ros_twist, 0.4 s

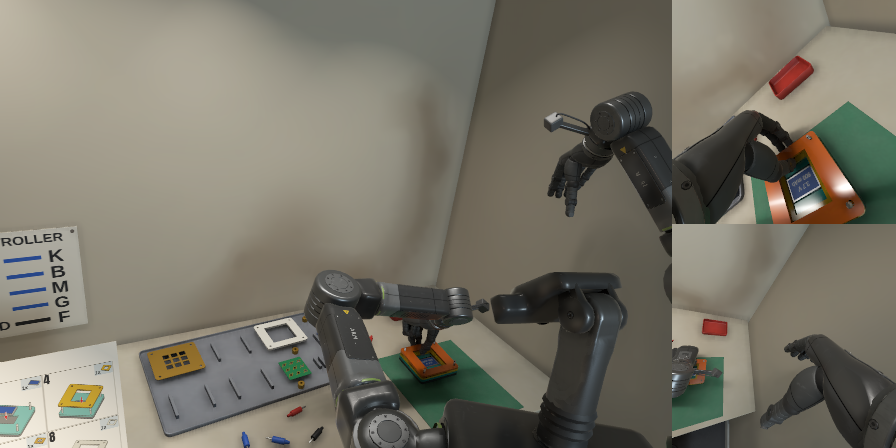R 545 -86 1293, 0 0 -100, 100 -1 0, 96, tips 15 -12 123, 21 106 124, 4 106 125, -13 107 122, -28 104 102. L 608 129 836, 2 2 -100, -86 -51 -3, 16, tips 15 -31 125, 24 -62 126, 7 -61 126, -10 -43 56, -22 -42 51. Base. Camera -459 280 1599, 92 8 -39, 14 -99 10

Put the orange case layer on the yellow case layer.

right_twist: {linear: {x: 0.000, y: 0.000, z: 0.000}, angular: {x: 0.00, y: 0.00, z: 0.00}}
right_gripper: {position: 0.096}
right_thumb: {thumb_x: 0.000, thumb_y: 0.000, thumb_z: 0.000}
right_index: {index_x: 0.000, index_y: 0.000, index_z: 0.000}
right_middle: {middle_x: 0.000, middle_y: 0.000, middle_z: 0.000}
right_ring: {ring_x: 0.000, ring_y: 0.000, ring_z: 0.000}
right_little: {little_x: 0.000, little_y: 0.000, little_z: 0.000}
left_twist: {linear: {x: 0.000, y: 0.000, z: 0.000}, angular: {x: 0.00, y: 0.00, z: 0.00}}
left_gripper: {position: 0.027}
left_thumb: {thumb_x: 0.000, thumb_y: 0.016, thumb_z: 0.000}
left_index: {index_x: 0.000, index_y: -0.015, index_z: 0.001}
left_middle: {middle_x: 0.000, middle_y: -0.018, middle_z: 0.000}
left_ring: {ring_x: 0.001, ring_y: 0.001, ring_z: 0.009}
left_little: {little_x: 0.001, little_y: 0.004, little_z: 0.007}
cmd_vel: {linear: {x: 0.000, y: 0.000}, angular: {z: 0.000}}
